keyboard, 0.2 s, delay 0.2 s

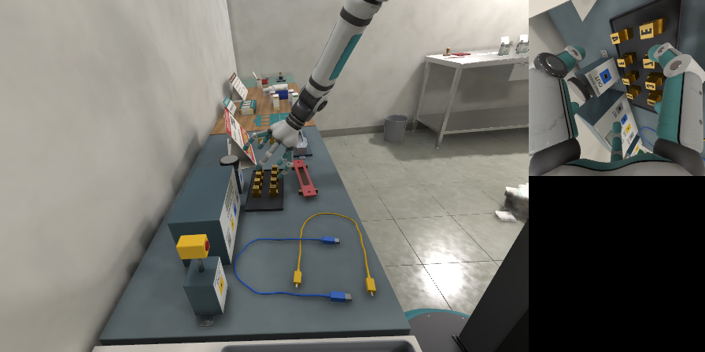R -34 390 756, -64 77 1, 22 20 -95, 139, tips 0 -78 146, 74 -24 146, 45 62 146, -45 63 146, -74 -24 146. Camera 503, -5 52 85, 99 10 0

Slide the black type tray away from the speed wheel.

> a1 f19 w1 e1
